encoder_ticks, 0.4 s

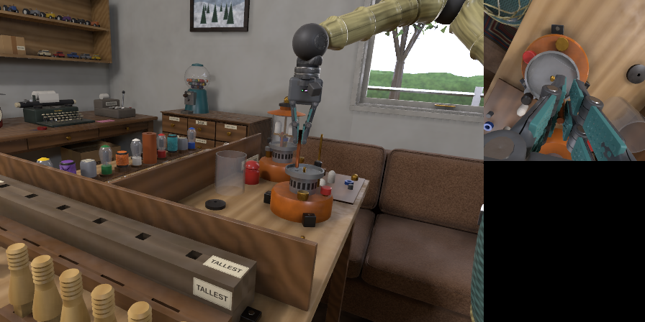R joints 137 27 58 114 -54 -70 -54, 610 -16 207, 1 -1 -100, 85 53 0, 8. Torso joints 507. Camera 170 702 358, 64 -72 -27, -73 -68 5
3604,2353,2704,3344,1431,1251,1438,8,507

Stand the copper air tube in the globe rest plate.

3601,2348,2696,3351,1421,1263,1445,0,507
